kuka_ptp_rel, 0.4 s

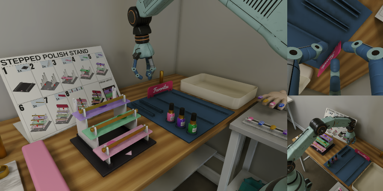R joints 2 41 64 -8 65 -7, 606 -54 150, -1 -13 -99, 99 15 -3, 30, tips 0 -23 147, 20 12 146, -20 11 147. Torso joints 222. Base. Camera -47 385 393, 77 -50 -40, -54 -84 1

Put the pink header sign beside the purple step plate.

PTP_REL {A1 5.13, A2 10.77, A3 -16.22, A4 -0.93, A5 3.55, A6 -4.69}
GRIP(30.1)
